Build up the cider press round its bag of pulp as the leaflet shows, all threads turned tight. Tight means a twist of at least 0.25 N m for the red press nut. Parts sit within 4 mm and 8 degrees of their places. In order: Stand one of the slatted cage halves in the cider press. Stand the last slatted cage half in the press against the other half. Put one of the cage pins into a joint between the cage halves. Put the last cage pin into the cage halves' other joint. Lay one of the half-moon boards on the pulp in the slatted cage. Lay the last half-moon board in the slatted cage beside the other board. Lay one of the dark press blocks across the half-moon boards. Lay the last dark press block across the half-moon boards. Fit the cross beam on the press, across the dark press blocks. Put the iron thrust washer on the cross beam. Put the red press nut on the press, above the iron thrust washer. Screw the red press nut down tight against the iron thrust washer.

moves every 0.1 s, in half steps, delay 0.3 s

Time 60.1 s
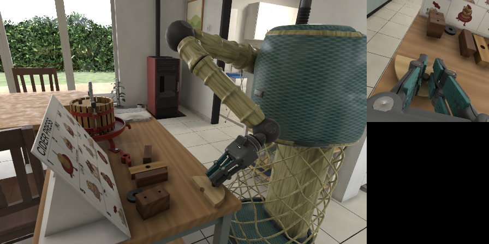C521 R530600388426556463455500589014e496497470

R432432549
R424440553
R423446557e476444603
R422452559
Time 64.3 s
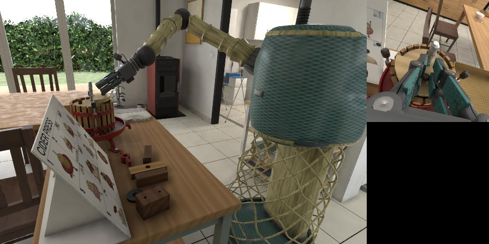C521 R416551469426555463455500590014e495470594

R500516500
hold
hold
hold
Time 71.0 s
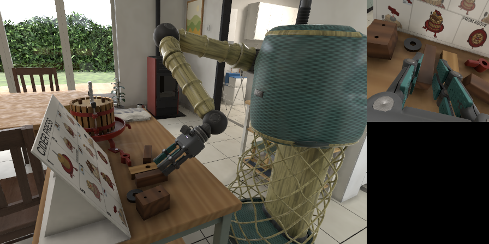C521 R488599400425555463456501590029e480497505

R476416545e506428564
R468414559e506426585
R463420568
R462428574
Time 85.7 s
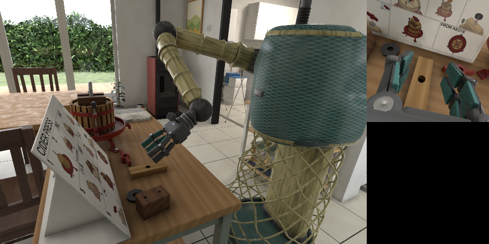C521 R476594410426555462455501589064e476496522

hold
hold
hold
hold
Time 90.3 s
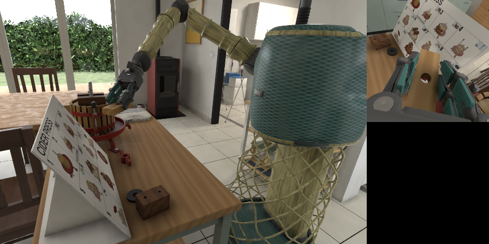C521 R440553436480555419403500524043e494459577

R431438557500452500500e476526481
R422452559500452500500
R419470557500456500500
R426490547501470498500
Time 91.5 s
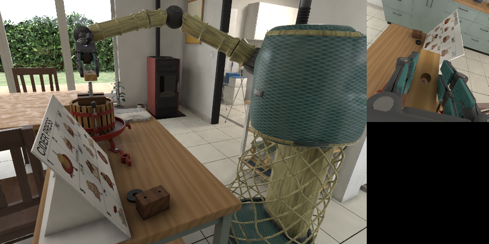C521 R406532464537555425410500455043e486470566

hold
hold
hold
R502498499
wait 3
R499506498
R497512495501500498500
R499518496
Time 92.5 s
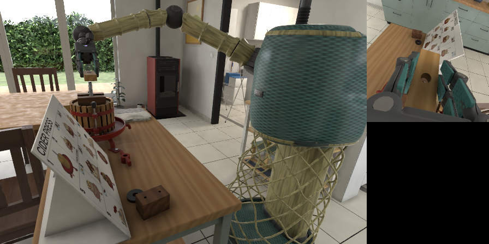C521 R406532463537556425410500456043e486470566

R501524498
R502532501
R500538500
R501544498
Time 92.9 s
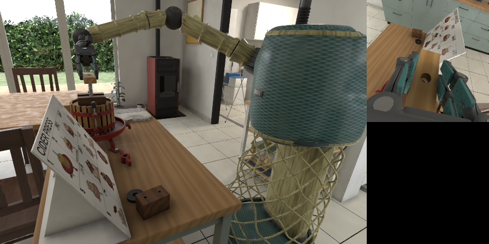C521 R406536463537555426410500455043e485472565

R501548498
R502540499
R502526501
R502512501
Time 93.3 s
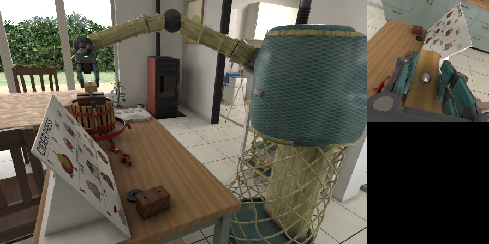C521 R406545463537555425410500455043e483476564

Re500506506
hold
hold
R500500500502500501513
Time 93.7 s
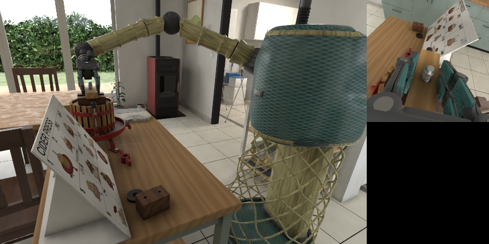C521 R406549463537555425410500456043e482478564

hold
R501500498500500500500
hold
hold
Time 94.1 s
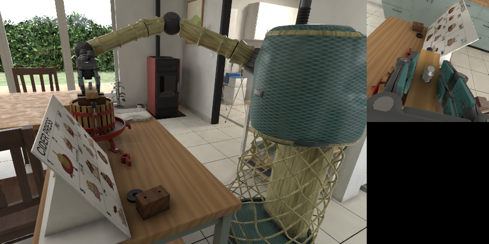C521 R406549463537556426410500456043e482478565

hold
R500496500
R498484506
R495472509500500500509
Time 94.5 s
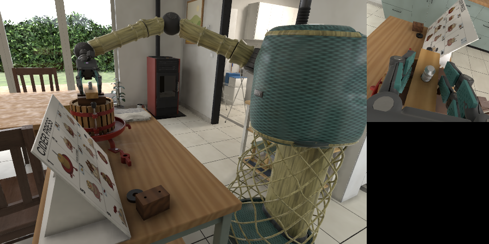C521 R406549463537555425410500456056e482478565

R499466504
R505466491
R518464466
R536462442
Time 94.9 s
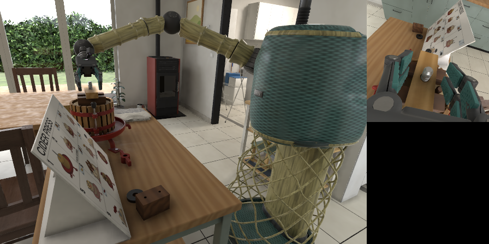C521 R405545464537555425410500456065e483477565

R552476423500502500500
R560494415500504500500
R562516416500506500500e506482487
R559528419500508500500
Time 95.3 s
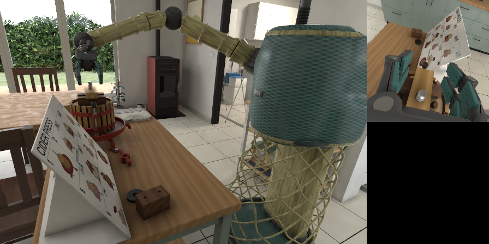C521 R410537455537555425410500456065e485472563

R560540422498508499500
R560546422498508499500
R559550426498508499500
R559552428498506499500
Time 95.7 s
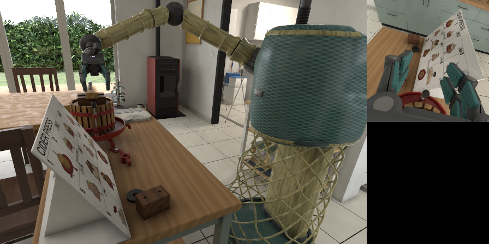C521 R425543435533555423408500461065e486467558

R558556429498506499500
R556560431498508499500e486526475
R556562431498508501500e485532473
R555562433499508502500e484534468
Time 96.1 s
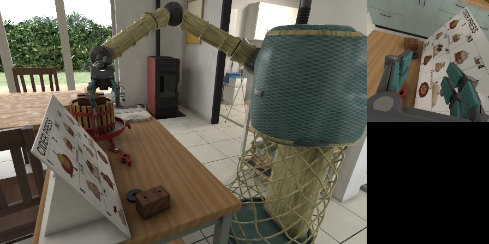C521 R437553421530554422406500465065e485468554

R553564434500508500500e483538466
R553564432498508499500e482544463
R553566434498506499500
R552566436498506499500
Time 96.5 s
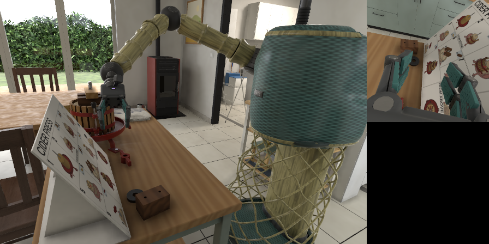C521 R450568405524554419404500471065e481476545

R550568435
R548570435
R543572438
R535568444
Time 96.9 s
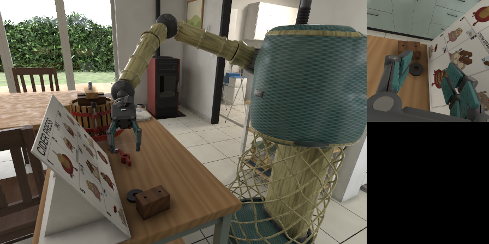C521 R461582391522553418403500475065e477487536

R522558461
R511544476
R503522490
hold
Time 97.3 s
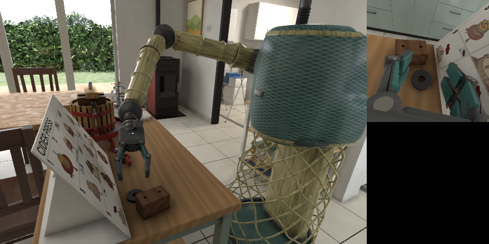C521 R469597379522553418403500475065e475499525

hold
hold
R501512496498502499500
R502524492
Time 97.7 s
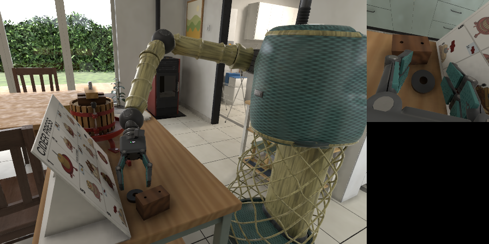C521 R469599378521553418403500475065e475502524

R503528490
R501522490
R502514494
hold
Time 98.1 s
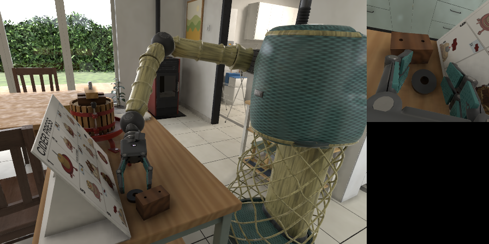C521 R469603376521552417403500476065e474507523

hold
R500498500499500502460
R500500500499500502460
R500500500500500500460
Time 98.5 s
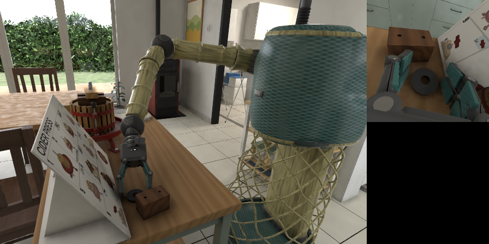C521 R469605376521552417403500476065e474508522

hold
hold
R502500499500500500460
R502500501500500500460
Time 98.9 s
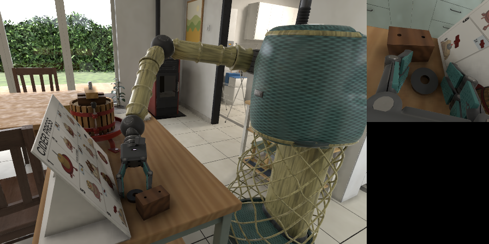C521 R469605376521552417403499476065e474509523

R500500500500500500490
R500500500500500500490
R500500500500500500490
hold
hold
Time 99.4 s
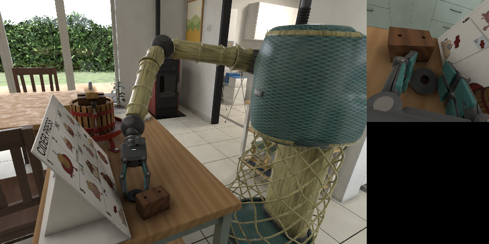C521 R469605376521552417403500476050e474508523

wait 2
R499474502
R495448511
R480428532
R468424553
R455424568
R454428572e510440565
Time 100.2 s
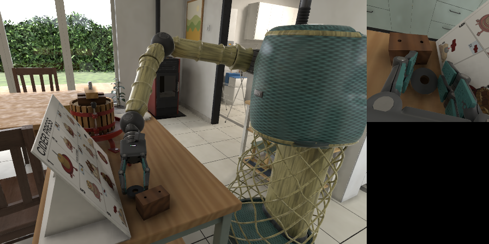C521 R469600377520552417403500476050e475504524

R451430573500504500500e512444566
R450430573500508500500e516442565
R450430571500508500500e519444562
R450430571500510500500e522446561
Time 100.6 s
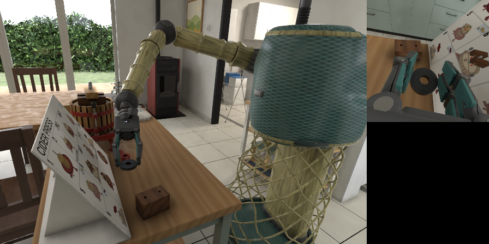C521 R459583392520552417403499476050e477487540

R449428568501510498500e525446557
R449428568500510500500e526446553
R449428566500510500500e527448550
R447430568500510500500e530452548
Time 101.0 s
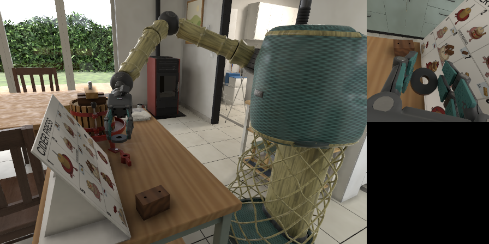C521 R448568407514552415401500484050e482475553

R446432570500510500500e530458546
R446434570500510500500e529460544
R444436571500510500500e528464541
R443442573502508501500e525470536
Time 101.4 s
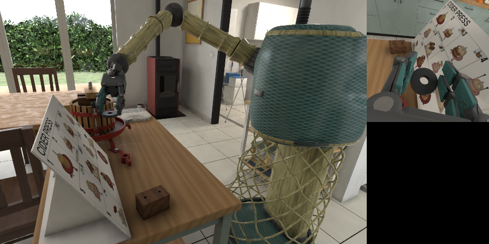C521 R438554420508551415400500490050e486467561

R442450577
R440454578
R437462581
R439470582
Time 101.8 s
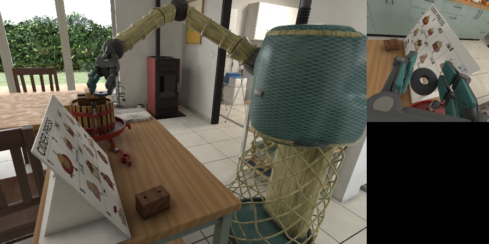C521 R426541436502552414400500497050e492459571

R447484574
R457492560
R472504538
R489508516
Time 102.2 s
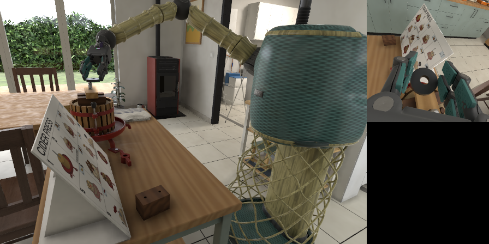C521 R413532454502552415400500497050e495458577

R497506503
hold
hold
hold
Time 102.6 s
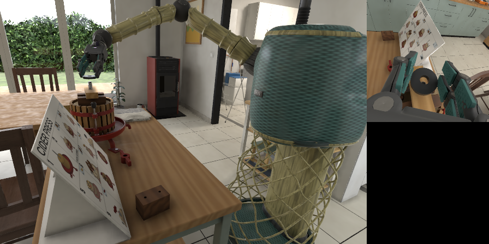C521 R406533463502552415400500497050e495460580

R501504498498500499500
R499510498
R498518499
R500522500
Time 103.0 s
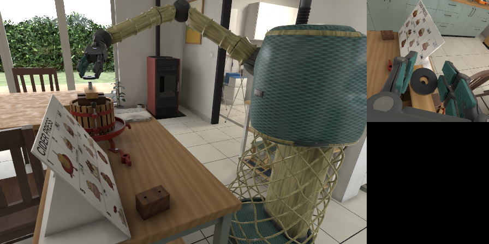C521 R406533463502552414400500497050e495460580

R502528499
R502532499
R500532500
R500526500
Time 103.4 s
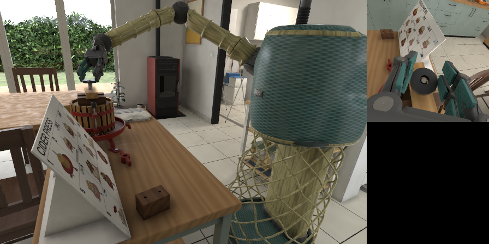C521 R406537463502551414400500497050e494462580

R502514501
hold
hold
R501500498
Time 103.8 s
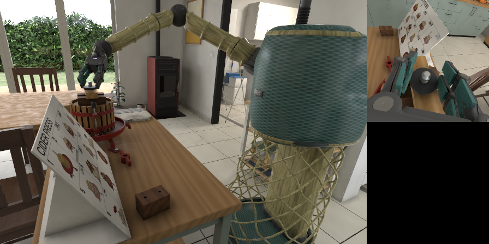C521 R405544463502551414400500497050e492466581

hold
hold
R501500498500500500515
hold
hold
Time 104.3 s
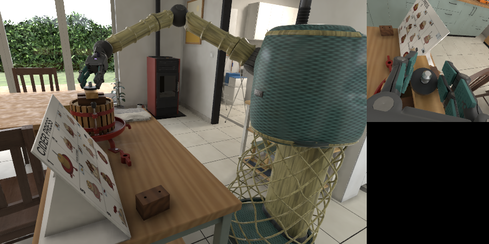C521 R406544463502551414400500497050e492466581

hold
R502490501
R503474505e510490509
R514458494506500500491e518466497
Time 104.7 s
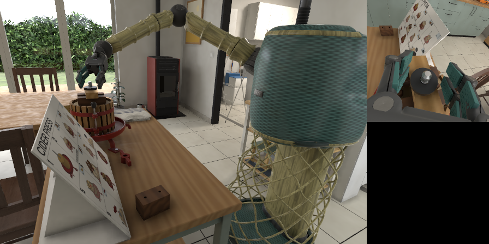C521 R406544463502551414400500497065e492466581

R535450466515498500500
R558462438524492503500
R574488426534482504500
R581518430539476503500
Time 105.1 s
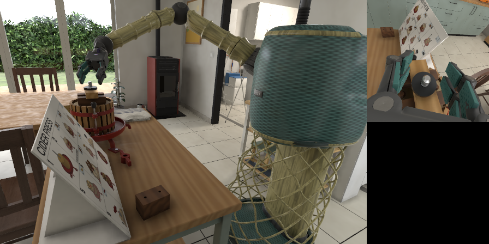C521 R407538463502554416400500497056e493463581

R580544440540472505500
R573562449540472507500
R570572454539472509500
R564580460538472511500
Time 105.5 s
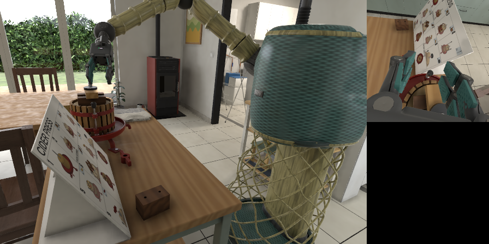C521 R423538448511573432401500484056e499446562

R556588464538472513500e517490376
R549594466537472515500e519500372
R542596469536472519500e522506367
R536598469536476521500e529514358
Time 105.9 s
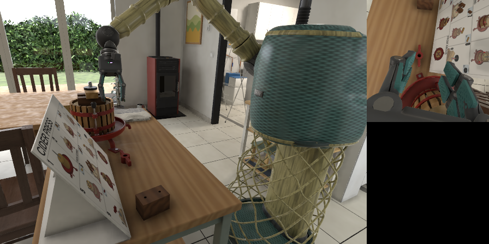C521 R438554439516590459407500463056e503439536

R530600467536484521500e535524350
R520602466528492519500
R512598466519496514500
R507586477510498507500
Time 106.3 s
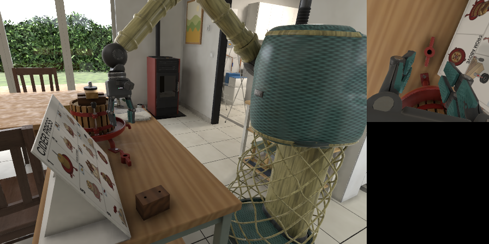C521 R446576432508599486416500446056e507440507

R501566488
R501540496
R501516498
hold
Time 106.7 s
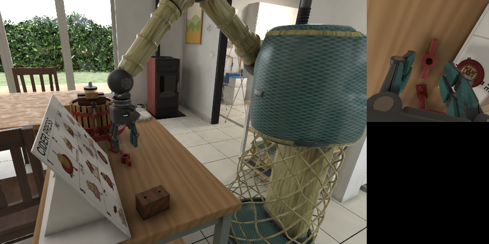C521 R449597426501600499417500444056e510452482

R500498500
hold
hold
hold
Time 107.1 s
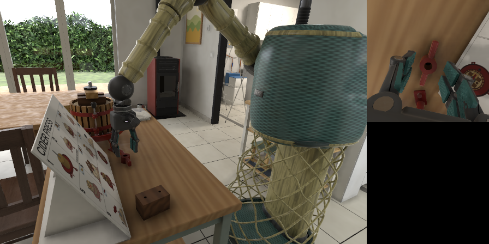C521 R449599426501600499417500444056e510453481

R499498502
hold
hold
hold
R501520498502502501500
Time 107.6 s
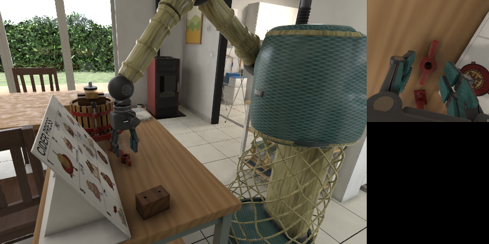C521 R449599426501600499417500444056e510453481

R501538498
R499544498
R498538499
R502522501
